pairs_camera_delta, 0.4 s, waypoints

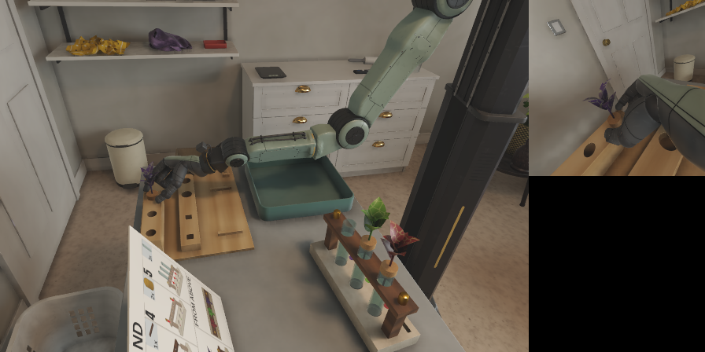R -318 46 967, -62 77 -17, -69 -43 58, 30, tips 20 22 148, 20 90 150, 8 52 89, -14 48 79. Base. Camera 671, 3 -83 -56

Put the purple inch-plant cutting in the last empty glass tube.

position x=+0 y=+0 z=+0 grip=-15 thumb thumb_x=+0 thumb_y=+10 thumb_z=+0 index index_x=+1 index_y=-10 index_z=+0 middle middle_x=+0 middle_y=+0 middle_z=+0 ring ring_x=+0 ring_y=+0 ring_z=+0 | base forward=+0 left=+0 turn_left=+0.0
